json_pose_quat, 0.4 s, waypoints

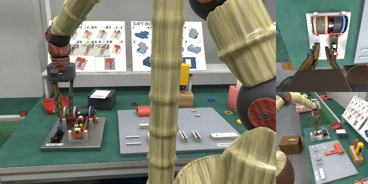R 440 571 113, 0 0 -100, 19 -98 0, 24. Base. Camera -377 196 475, 94 11 -32, 12 -99 1
{"arm": {"position": [0.440, 0.571, 0.113], "rotation": [0.001, 0.996, 0.093, 0.002], "gripper": 0.024}, "base": [0.000, 0.000, 0.000]}

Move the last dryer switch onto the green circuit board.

{"arm": {"position": [0.438, 0.599, 0.088], "rotation": [-0.003, 0.996, 0.093, 0.000]}}
